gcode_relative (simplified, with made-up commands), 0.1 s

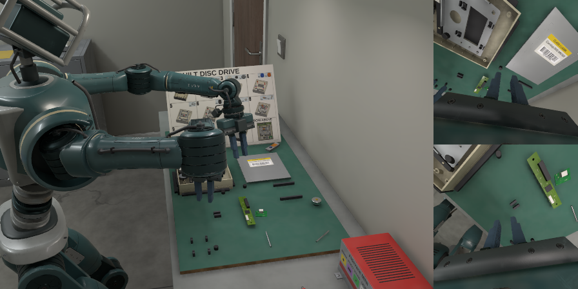R 384 -195 86, 1 1 -100, 70 -72 0, 22. L 577 -73 111, 0 -30 -95, 100 0 0, 22. Base. Camera -37 -1064 762, 42 78 -47, 87 -49 -3

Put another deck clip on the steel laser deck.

T1 G91 G1 X-6.0 Y-21.1 Z-0.6 A-0.4 B0.4 C-3.4 S22.0
T2 G91 G1 X-4.0 Y-13.6 Z-10.6 A-0.4 B0.1 C-0.1 S21.8
